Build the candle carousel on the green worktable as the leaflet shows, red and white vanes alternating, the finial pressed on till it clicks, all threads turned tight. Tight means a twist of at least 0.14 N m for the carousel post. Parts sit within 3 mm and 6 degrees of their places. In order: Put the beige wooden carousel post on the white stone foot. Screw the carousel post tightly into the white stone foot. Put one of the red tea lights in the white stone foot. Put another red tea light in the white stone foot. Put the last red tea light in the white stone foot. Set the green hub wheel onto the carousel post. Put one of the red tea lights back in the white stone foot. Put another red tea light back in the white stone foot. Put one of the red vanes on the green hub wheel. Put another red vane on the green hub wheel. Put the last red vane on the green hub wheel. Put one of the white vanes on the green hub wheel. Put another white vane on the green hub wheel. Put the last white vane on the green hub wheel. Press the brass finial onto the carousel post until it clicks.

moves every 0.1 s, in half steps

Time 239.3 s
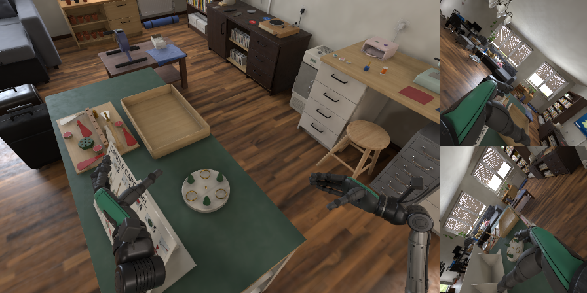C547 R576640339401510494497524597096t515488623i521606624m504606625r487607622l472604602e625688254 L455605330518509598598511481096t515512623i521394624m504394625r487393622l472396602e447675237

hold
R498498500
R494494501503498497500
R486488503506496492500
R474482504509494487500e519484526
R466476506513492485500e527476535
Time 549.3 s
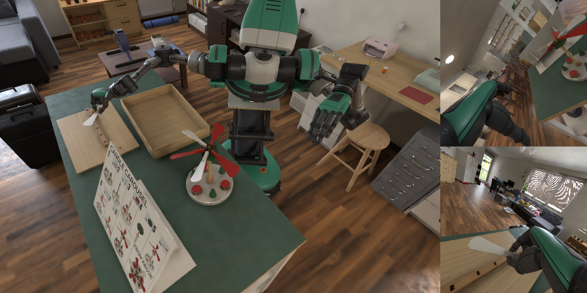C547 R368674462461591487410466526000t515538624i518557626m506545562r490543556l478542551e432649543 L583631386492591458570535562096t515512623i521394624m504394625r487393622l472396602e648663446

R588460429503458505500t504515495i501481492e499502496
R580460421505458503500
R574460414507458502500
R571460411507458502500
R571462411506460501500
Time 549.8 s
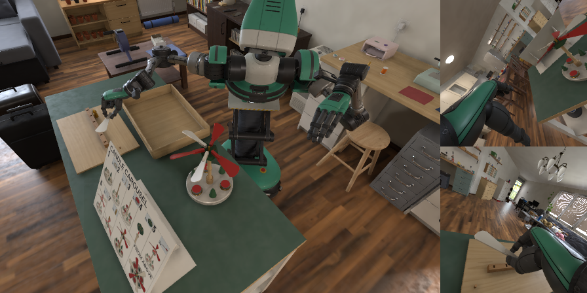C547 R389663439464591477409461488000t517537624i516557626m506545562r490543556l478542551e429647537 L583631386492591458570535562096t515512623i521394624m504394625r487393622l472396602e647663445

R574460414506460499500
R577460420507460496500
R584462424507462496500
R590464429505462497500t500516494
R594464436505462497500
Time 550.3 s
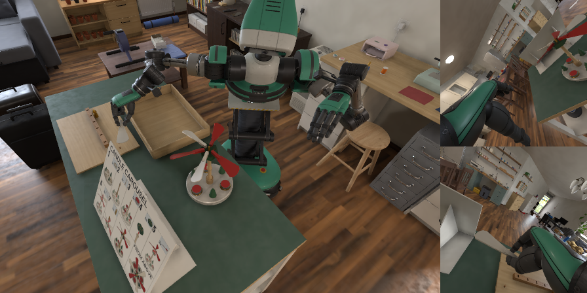C547 R412653417476593472419465454000t517537624i516557626m506545562r490543556l478542551e424644521 L583631386492591458570535562096t515512623i521394624m504394625r487393622l472396602e647663445

R597464443507462496500
R602464453507462494500
R605464464508462492500
R607464476510462491500e502478448
R611466483512462489500e503476446
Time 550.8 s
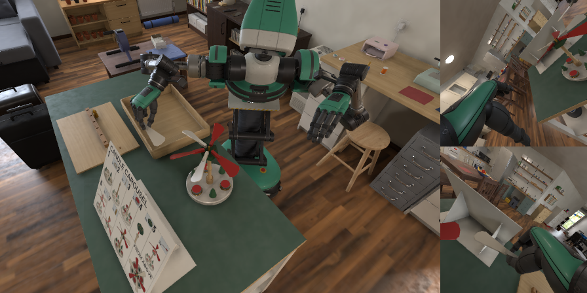C547 R441643405491596474439474425000t517538624i516557626m506545562r490543556l478542551e424640504 L583631386492591459570535562096t515512623i521394624m504394625r487393622l472396602e648663445

R613470491514462488500e510476448
R614478493516460488500e512474446 Le500500500
R612480487516458488500
R610486477518458488500
R609492465520456489500
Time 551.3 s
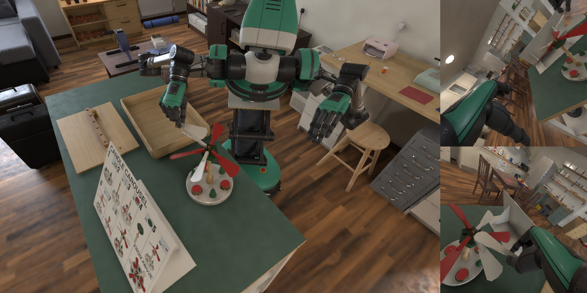C547 R472637402509599489470492405000t516538624i516557626m506545562r490543556l478542551e427633488 L583631386492591458570535562096t515512623i521394624m504394625r487393622l472396602e648662446

R607498456522454490500e537474417 Le500500498
R601506449520456491500e546476417
R589510450517462492500t500515494e548484425
R570518456515470492500
R550524469509478496500
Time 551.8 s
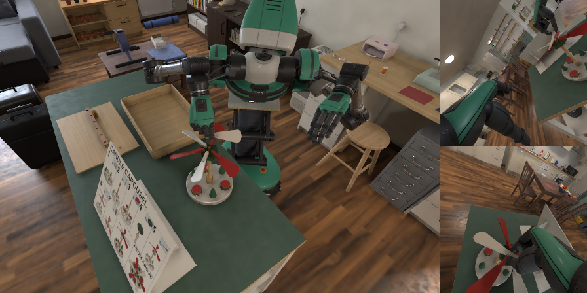C547 R498639390516598512507511401000t516538624i516557626m506545562r490543556l478542551e439627466 L583631385492591458570535562096t515512623i521394624m504394625r487393622l472396602e648662446

R531526482505486497500
R514524490501492498500
R505518497
R500512500500500500500
hold
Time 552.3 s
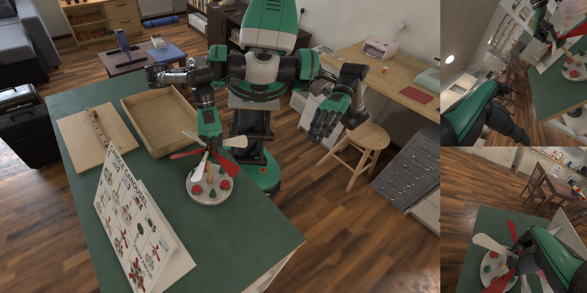C547 R503645388517597516515513402000t516538624i516557626m506545562r490543556l478542551e441629463 L583631386492591458570535562096t515512623i521394624m504394625r487393622l472396602e648662446

hold
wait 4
R498498500
hold
R500498502
hold
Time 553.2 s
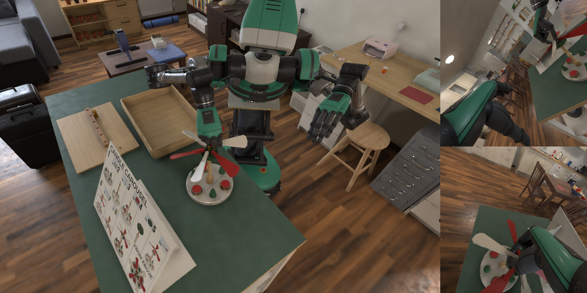C547 R502645388517597516515513402000t516538624i516557626m506545562r490543556l478542551e441629463 L583631386492591458570535562096t515512623i521394624m504394625r487393622l472396602e648662446

hold
R500500500498498499500
R500500500497496497500
R500502502495492495500
R500504502492490494500
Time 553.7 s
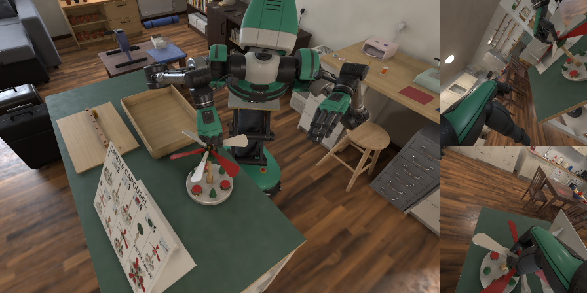C547 R503645388519597513519510402000t516538624i516557626m506545562r490543556l478542551e440630464 L583631386492591458570535562096t515512623i521394624m504394625r487393622l472396602e648662446

R499506502494490493500
R500506502497492495500t501514495i504480492
R500508502497496497500
R500510500
R500510500t505515495
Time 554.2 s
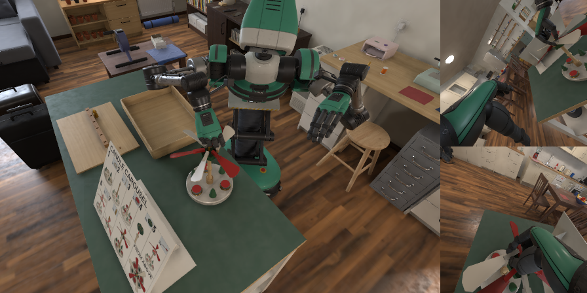C547 R503647388521597511524506403000t510539623i525552625m506545562r490543556l478542551e438633466 L583631386492591458570535562096t515512623i521394624m504394625r487393622l472396602e648662446

R500510500t509515495
R500510500
R500512500t511514495i495484492
R500512500
R498498500t513514495i497484492
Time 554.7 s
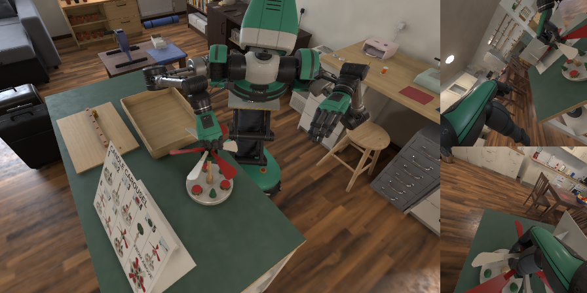C547 R503650388521597511524506403000t512535624i516554625m506545562r490543556l478542551e438634467 L583631386492591458570535562096t515512623i521394624m504394625r487393622l472396602e648662446

Rt513518494i502486494
hold
Rt504520493i502487494
hold
Rt502517494i503484494
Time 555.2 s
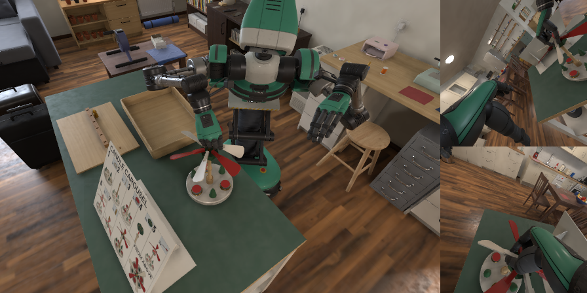C547 R503649388521597511524506403000t519537624i516556625m506545562r490543556l478542551e438634467 L583631386492591458570535562096t515512623i521394624m504394625r487393622l472396602e648662446

hold
hold
R500496500t500516494i503483493
R500492500
R498488500499496494500
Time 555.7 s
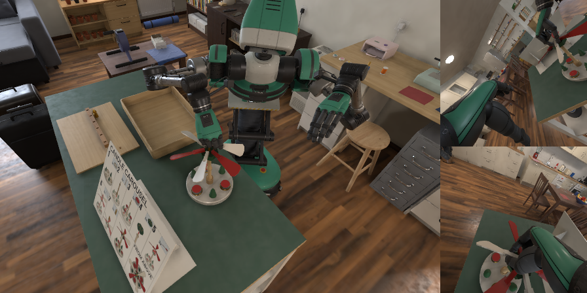C547 R503648388522597511524506403000t519537624i517556626m506545562r490543556l478542551e438633466 L583631386492591458570535562096t515512623i521394624m504394625r487393622l472396602e648662446

R497486503497492488500
R496490501495488479500
R496492501493486471500
R494496501492484467500
R494498501492482467500
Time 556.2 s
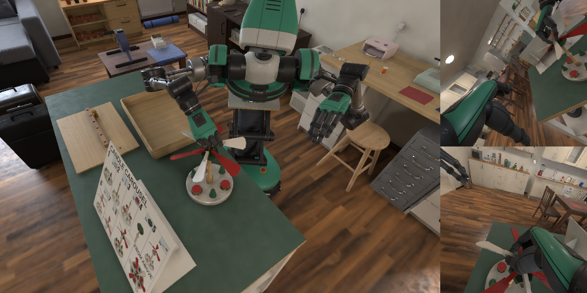C547 R502645388542590510536493407000t519536624i517556626m506545562r490543556l478542551e434638471 L583631386492591458570535562096t515512623i521394624m504394625r487393622l472396602e648662446

R494502501492482467500
R494504501492484469500t499516494i502482492
R496504499494488477500
R498504499496492484500
R500502500498496492500
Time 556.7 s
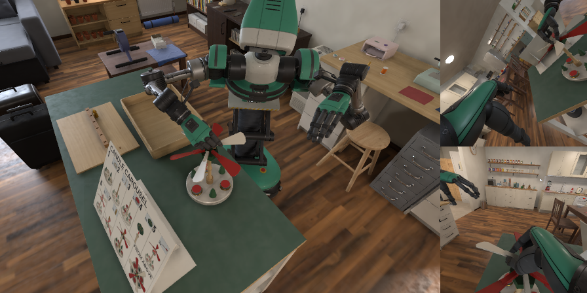C547 R502646388559580510544479413000t517536624i516555625m506545562r490543556l478542551e432644475 L583631386492591458570535562096t515512623i521394624m504394625r487393622l472396602e648662446

Ri503484493
hold
R500500502
hold
R500500502502502500500
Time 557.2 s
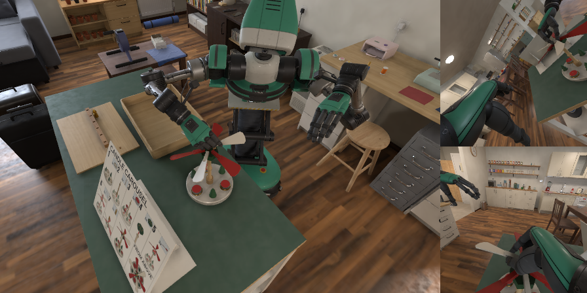C547 R502646388560579510543479412000t517536624i516555625m506545562r490543556l478542551e432645475 L583631386492591458570535562096t515512623i521394624m504394625r487393622l472396602e648662446

R502502501504506501500
R502502500507510502500
R502502500507512502500
R502502501507510502500
R500500502507508502500
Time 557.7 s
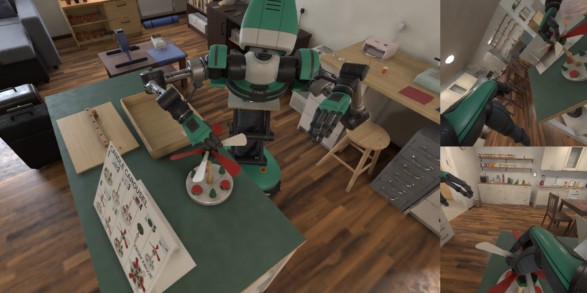C547 R502647388559580510536485408000t517536624i516555625m506545562r490543556l478542551e431644476 L583631386492591458570535562096t515512623i521394624m504394625r487393622l472396602e648662446

R500500500t500517494
hold
hold
hold
hold
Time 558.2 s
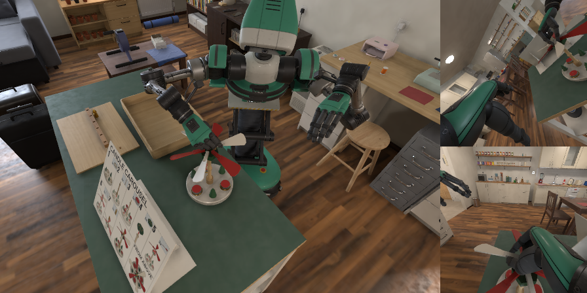C547 R502647388559580510535486407000t516536624i516555625m506545562r490543556l478542551e431643475 L583631386492591458570535562096t515512623i521394624m504394625r487393622l472396602e648662446

R500498502502502500500
R500498502504506501500
R500498500506508501500
R498500500506508501500
R500502500504506501500
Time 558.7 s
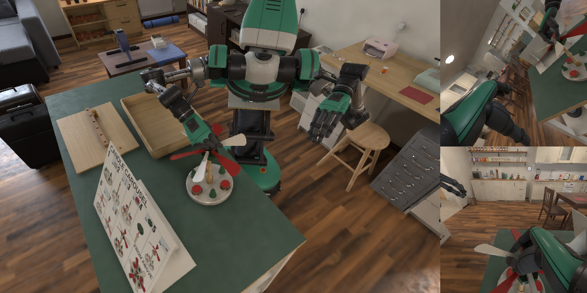C547 R502647388560580511530491405000t516536624i516555625m506545562r490543556l478542551e431643476 L583631386492591458570535562096t515512623i521394624m504394625r487393622l472396602e648662446

R500504500502504501500e499492502
R500506500
R500506500
R500504500
R498504500
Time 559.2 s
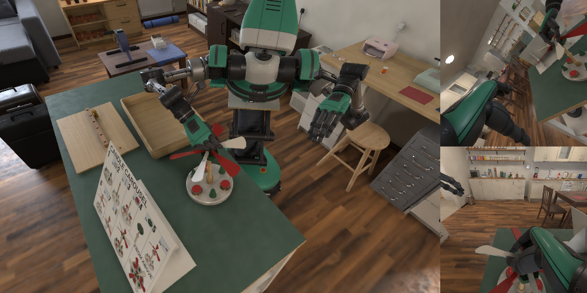C547 R502648388559580511529491405000t516536624i516555625m506545562r490543556l478542551e431642476 L583631386492591458570535562096t515512623i521394624m504394625r487393622l472396602e648663446

hold
R500498500
hold
hold
hold
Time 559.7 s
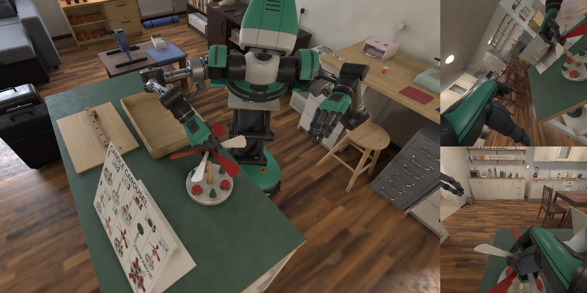C547 R502648388559580511529492405000t516536624i516555625m506545562r490543556l478542551e431642476 L583631386492591458570535562096t515512623i521394624m504394625r487393622l472396602e648663446

hold
hold
Rt500514495i502486494
R500500500500502502500t500512497i502488496
R500500500499504504500t500510497i502490496
R500500502499506506500t500509497i501491497
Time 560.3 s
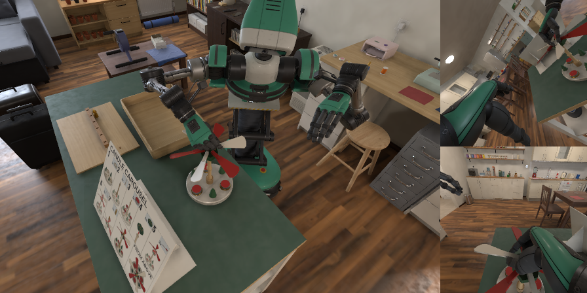C547 R502648388558581509527492404000t515535625i516555625m506545562r490543556l478542551e431642476 L583631386492591458570535562096t515512623i521394624m504394625r487393622l472396602e648663446

R500500502500508508500t500509497i501492497
R502500500498504511500t500508498
R502500500497502511500t501508498i501493498m500500501
R502502500497500513500r500500501l500500501
R502502501497500513500t501508498
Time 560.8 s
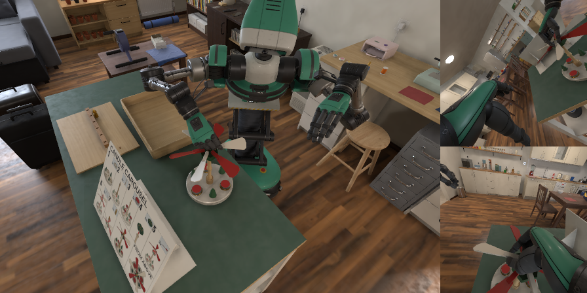C547 R503649388549587506525493403000t515535625i516556626m506545563r490543556l478542551e432640475 L583631386492591458570535562096t515512623i521394624m504394625r487393622l472396602e648663446

R502502501497500513500t500507498m500499501l501500501
R500502500497500513500
R500502500497500513500
R500504502497500513500i501493498m500500501r500499501
R500504500497500513500
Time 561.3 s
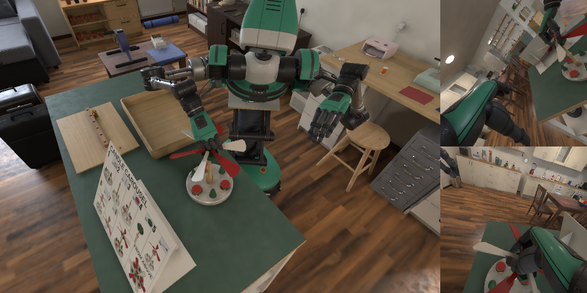C547 R503650388538592504526493404000t516535625i516556626m506544564r490542557l479542552e433639474 L583631386492591458570535562096t515512623i521394624m504394625r487393622l472396602e648663446

R498500500500500498500
R498498500
hold
hold
hold
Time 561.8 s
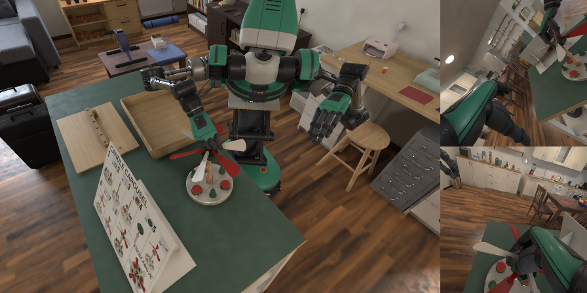C547 R503650388540591504526493404000t516535625i516556626m506544564r490542558l479542552e432639474 L583631386492591458570535562096t515512623i521394624m504394625r487393622l472396602e648663446

hold
hold
R500500500500500502500
R500500500499500506500
R500498500497500511500
R502498500495500514500
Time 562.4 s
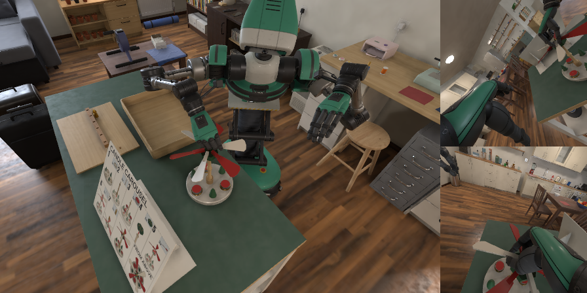C547 R503650388536593503526493404000t516535625i516556626m506544564r490542558l479542552e433639473 L583631386492591458570535562096t515512623i521394624m504394625r487393622l472396602e648663446

R502498501497500513500
R502498501497500513500
R502498501497500511500
R500500502498500509500
R500500500
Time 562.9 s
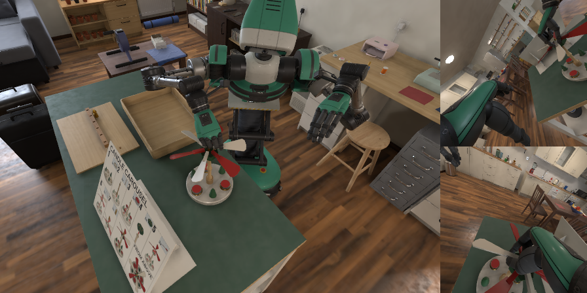C547 R503649388526597500527493404000t516536625i516556626m506544564r490542558l479542552e434637471 L583631386492591458570535562096t515512623i521394624m504394625r487393622l472396602e648663446

R500500500499500502500
hold
hold
Rt498509497i501492497m500500501l500499501
R498500500501500498500t499514495i502487494
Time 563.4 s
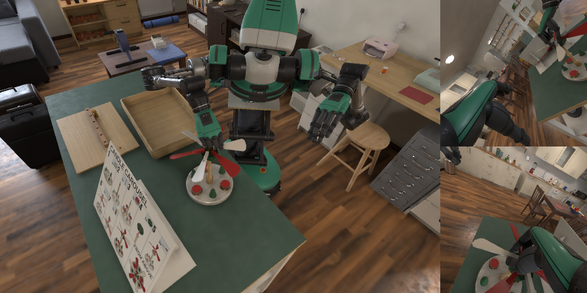C547 R503650388525597500527493404000t515536625i516556626m506544565r490542558l478541552e434637471 L583631386492591458570535562096t515512623i521394624m504394625r487393622l472396602e648663446

R498498499502500493500t500518494i503483493m500500499r500501499l501500500
R496498499504500491500l500501499
R496498499505500488500m500501498
R496498499505500486500i503483493r500500499
R496498499505500486500
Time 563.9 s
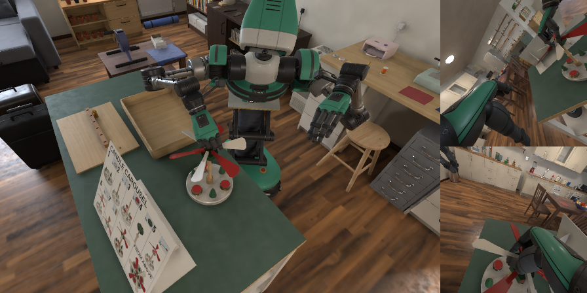C547 R503649388535594504526494404000t515537625i516556625m507545563r490543557l478542552e433638472 L583631386492591458570535562096t515512623i521394624m504394625r487393622l472396602e648663446

R496500499503500489500
R498504499502500493500
R498508500
R498508500
R500508500
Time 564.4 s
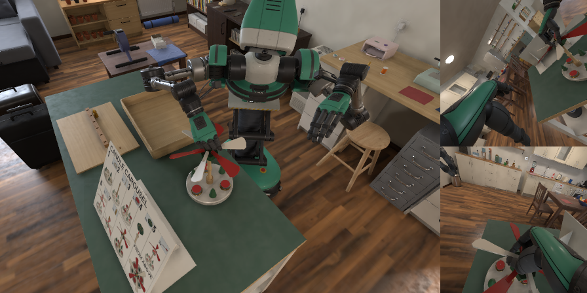C547 R502650388539592505526495404000t515537625i516556625m507545563r490543557l478542552e433639473 L583631386492591458570535562096t515512623i521394624m504394625r487393622l472396602e648663446

R500506500
hold
hold
Rt500510497i502490497
Rt500501500i500499500
Rt500499500i500501500
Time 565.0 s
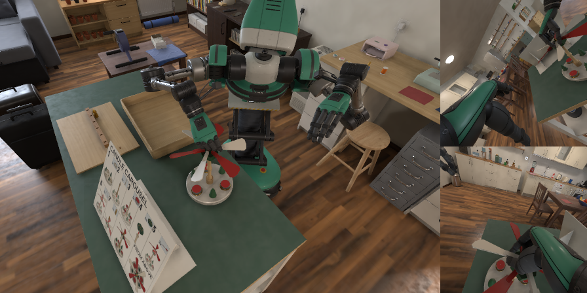C547 R502651388539592505526495404000t516536625i516557626m507545563r490543557l478542552e433640473 L583631386492591458570535562096t515512623i521394624m504394625r487393622l472396602e648663446

Rt500499500i500501500
Rt500498499i500502499
Rt500498500i500502500
Rt500494500i499507500m500500502r500498502l500499502
Rt499495500i499505500m500498506r500499504
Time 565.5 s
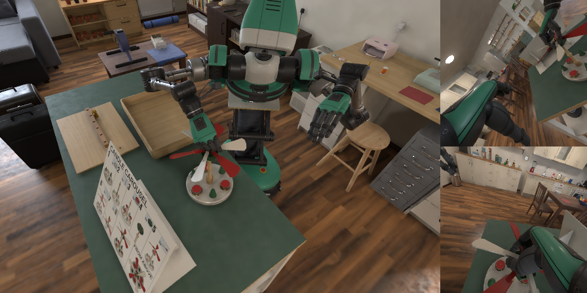C547 R502651388539592505526495404006t516532625i516561626m507545564r490542557l478541552e433640473 L583631386492591458570535562096t515512623i521394624m504394625r487393622l472396602e648663446

Rt499497500m500499504r500499503l501497504
Rm500499506r500498504
Rm500500505r500499505l501500502
Rm500500505l500500502
Rr500501503
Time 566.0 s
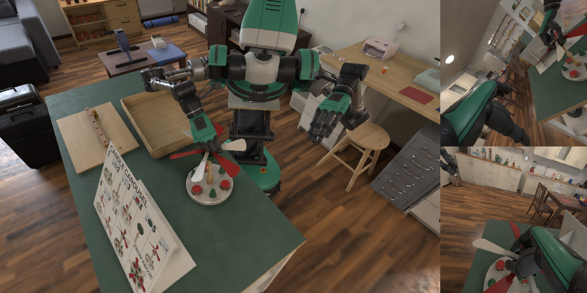C547 R502651388539592505526495404010t515529625i515564625m507544573r490540564l479539557e433640473 L583631386492591458570535562096t515512623i521394624m504394625r487393622l472396602e648663446

Rr500500502l500500502
hold
Rl501500502
R500496500
R500492500
R500486500
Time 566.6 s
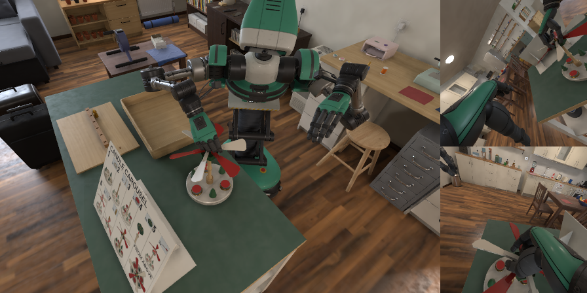C547 R502650388539592505526495404010t515529625i515564625m507544574r490540566l479539560e433639473 L583631386492591458570535562096t515512623i521394624m504394625r487393622l472396602e648663446

R497480503498502500500
R490474509498506500500
R478468518497512503500
R463466527495520505500
R445468536492530508500t500496500i500505500
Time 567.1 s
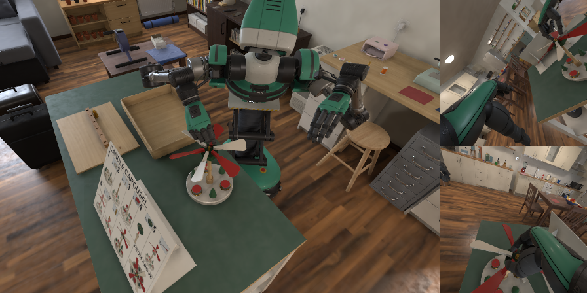C547 R496643392536593498514492401010t515529625i515564625m507544574r490540566l479539560e431638477 L583631386492591458570535562096t515512623i521394624m504394625r487393622l472396602e648663446

R426472543490538511500t500494500i500506500
R411476542489544513500
R403484532489546515500
R396494519491546514500
R391502508491546514500
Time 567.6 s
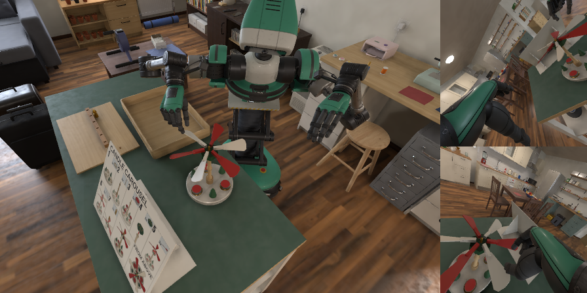C547 R470638399519595476475481405019t515523625i515570625m507544574r490540566l479539560e425638495 L583631386492591458570535562096t515512623i521394624m504394625r487393622l472396602e648663446

R387510503492546516500
R385520503494546516500
R387526509496546515500
R387532519495544514500
R390534531496544509500
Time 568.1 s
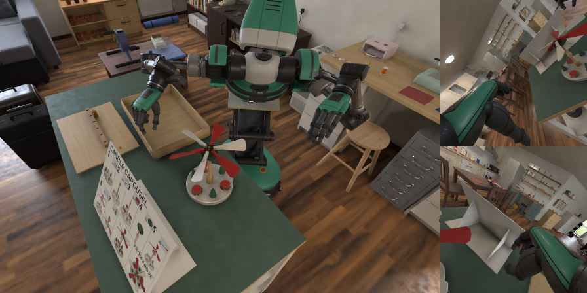C547 R438645402494594468441471425019t515523625i515570625m507544574r490540566l479539560e423640507 L583631386492591458570535562096t515512623i521394624m504394625r487393622l472396602e648663446

R393534542498542507500e499508554
R397534552497542505500e501512555
R402534561499540502500
R405534568498540500500
R409536574498540500500
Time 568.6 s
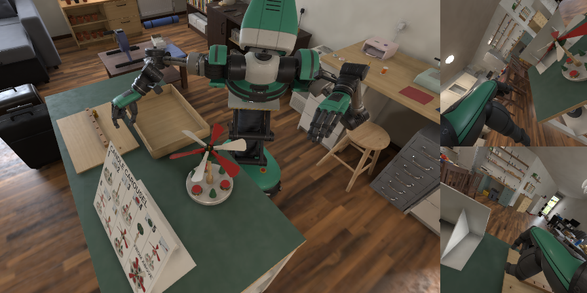C547 R410654418480593470418468453019t515523625i515570625m507544574r490540566l479539560e425642523 L583631386492591458570535562096t515512623i521394624m504394625r487393622l472396602e648663446

R416534576498540500500
R421534581498542500500e515508554
R424534586496542501500e519508551
R430536591496542499500e521506554
R437536598495542497500e524506558
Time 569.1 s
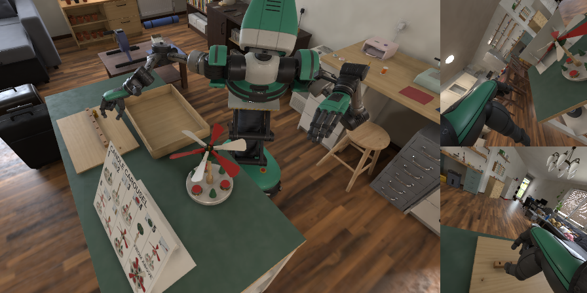C547 R389664442471593477406468489019t515523625i515570625m507544574r490540566l479539560e430644539 L583631386492591458570535562096t515512623i521394624m504394625r487393622l472396602e648663445

R444536602493542496500e528506555
R446538602490542492500e529506553
R446540600489540488500e530510546
R441538595486540485500e525512535
R433540588486542483500e518512522
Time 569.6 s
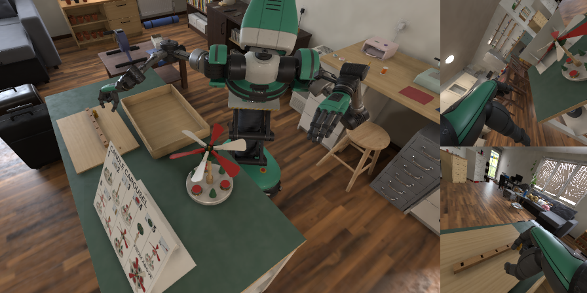C547 R374674469472593477407479530019t515523625i515570625m507544574r490540566l479539560e437646552 L583631386492591458570535562096t515512623i521394624m504394625r487393622l472396602e648662446

R423540580486540485500e509510510
R415540572488540484500e497512495
R412540562488538484500
R420540552491532488500
R433536539494526491500
